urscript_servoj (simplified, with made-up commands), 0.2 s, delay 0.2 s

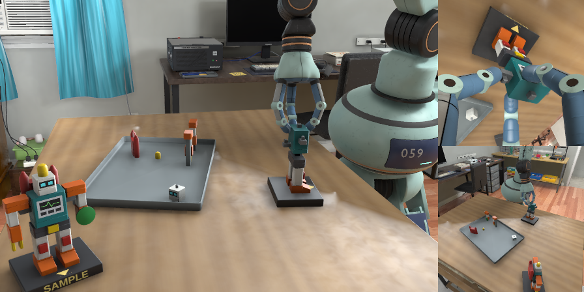R joints 67 19 121 39 35 -95, 212 -384 146, 27 -2 -96, 96 -7 27, 29, tips 0 -21 146, 20 11 146, -20 12 147. Torso joints 269. Base. Camera 1053 -667 423, -93 14 -35, 14 99 1
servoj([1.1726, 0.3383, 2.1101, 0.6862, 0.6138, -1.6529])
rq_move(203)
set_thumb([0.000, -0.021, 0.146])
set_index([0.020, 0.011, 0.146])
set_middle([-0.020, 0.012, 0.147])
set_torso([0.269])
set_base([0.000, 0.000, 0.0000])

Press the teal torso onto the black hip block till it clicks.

servoj([1.1648, 0.3495, 2.1098, 0.6625, 0.5994, -1.6215])
rq_move(229)
set_thumb([0.000, -0.009, 0.141])
set_index([0.004, 0.004, 0.139])
set_middle([-0.005, 0.005, 0.139])
